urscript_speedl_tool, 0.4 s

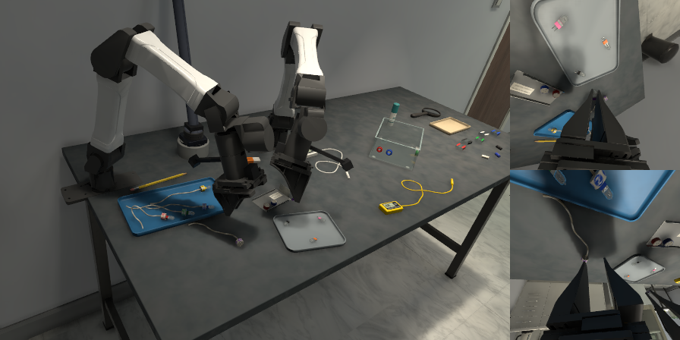R 10 567 711, 32 93 -17, 48 0 88, 30. L 172 542 747, -22 90 -38, -11 -41 -91, 8. Camera 634, 6 54 84, 99 -12 0

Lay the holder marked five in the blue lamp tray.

speedl(in_tool([-0.062, -0.042, 0.052, 0.23, 0.01, 0.63]), a=5) # right
rq_move(154) # right
speedl(in_tool([-0.044, 0.009, -0.040, -0.40, -0.19, 0.23]), a=5) # left
rq_move(255) # left
